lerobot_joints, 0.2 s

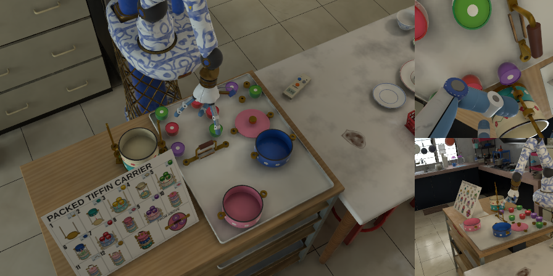R joints -15 24 -7 126 -27 26 88, 458 0 113, 16 -22 -96, 54 -79 27, 131, tips 0 29 108, 83 48 139, -83 48 140. Torso joints 582. Base. Camera 1308 -419 1419, -49 25 -84, 46 89 -1
{"j1.pos": -14.5, "j2.pos": 23.7, "j3.pos": -6.6, "j4.pos": 126.0, "j5.pos": -26.7, "j6.pos": 25.7, "j7.pos": 87.8, "grip.pos": 92, "thumb_x.pos": 0.0, "thumb_y.pos": 28.5, "thumb_z.pos": 108.5, "index_x.pos": 83.4, "index_y.pos": 48.0, "index_z.pos": 139.2, "middle_x.pos": -83.1, "middle_y.pos": 48.1, "middle_z.pos": 139.7, "t1.pos": 581.6, "forward.pos": 0.0, "left.pos": 0.0, "turn_left.pos": 0.0}

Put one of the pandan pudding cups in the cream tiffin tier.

{"j1.pos": -21.1, "j2.pos": 29.7, "j3.pos": -6.5, "j4.pos": 119.3, "j5.pos": -20.1, "j6.pos": 31.0, "j7.pos": 100.3, "grip.pos": 92, "thumb_x.pos": 0.0, "thumb_y.pos": 28.6, "thumb_z.pos": 108.4, "index_x.pos": 83.3, "index_y.pos": 48.0, "index_z.pos": 139.3, "middle_x.pos": -83.1, "middle_y.pos": 48.0, "middle_z.pos": 139.7, "t1.pos": 581.5, "forward.pos": 0.0, "left.pos": 0.1, "turn_left.pos": 0.0}
